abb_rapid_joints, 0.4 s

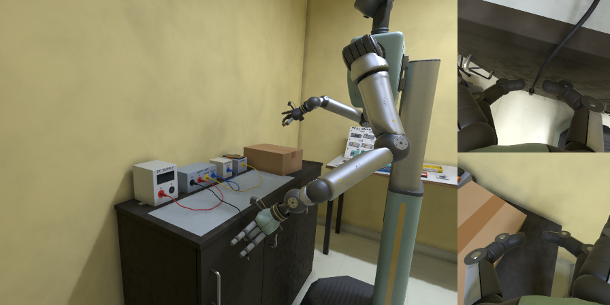R joints 2 40 -4 126 -43 -56 135, 589 -278 1138, 82 6 -57, 32 -87 37, 21, tips 0 -20 129, 23 102 129, 0 18 131, -23 103 129. L joints -27 14 41 79 -34 -10 103, 331 577 801, 70 16 -69, 22 -98 0, 23, tips 0 21 129, 23 -103 129, 0 -19 131, -23 -102 129. Torso joints 925. Base. Camera -95 1273 1270, 58 -79 -20, -81 -59 1
T_ROB_R: MoveAbsJ [2.4,40.2,-3.7,126.0,-42.9,-55.6,134.9], vmax, fine, tool0;
T_ROB_R: g_MoveTo 21.0;
T_ROB_R: Set_thumb [0.0,-20.2,129.1];
T_ROB_R: Set_index [23.0,102.4,129.4];
T_ROB_R: Set_middle [0.0,18.5,131.1];
T_ROB_R: Set_ring [-23.0,102.5,129.0];
T_ROB_L: MoveAbsJ [-27.3,13.6,41.2,79.3,-34.4,-9.8,103.5], vmax, fine, tool0;
T_ROB_L: g_MoveTo 22.7;
T_ROB_L: Set_thumb [0.0,21.2,129.1];
T_ROB_L: Set_index [23.0,-102.7,128.9];
T_ROB_L: Set_middle [0.0,-19.2,130.6];
T_ROB_L: Set_ring [-23.0,-102.4,128.9];
Set_torso [924.6];
Set_base [0.0,0.0,0.0];

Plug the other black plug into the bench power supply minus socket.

T_ROB_R: MoveAbsJ [2.3,40.3,-3.7,126.0,-42.8,-55.6,134.9], vmax, fine, tool0;
T_ROB_R: g_MoveTo 21.6;
T_ROB_R: Set_thumb [0.0,-20.1,129.2];
T_ROB_R: Set_index [23.0,102.5,129.6];
T_ROB_R: Set_middle [0.0,18.0,131.2];
T_ROB_R: Set_ring [-23.0,102.3,129.3];
T_ROB_L: MoveAbsJ [-25.8,14.0,40.6,77.3,-33.8,-9.7,103.0], vmax, fine, tool0;
T_ROB_L: g_MoveTo 22.5;
T_ROB_L: Set_thumb [0.0,21.0,129.0];
T_ROB_L: Set_index [23.0,-102.4,129.1];
T_ROB_L: Set_middle [0.0,-19.8,130.8];
T_ROB_L: Set_ring [-23.0,-102.3,129.1];
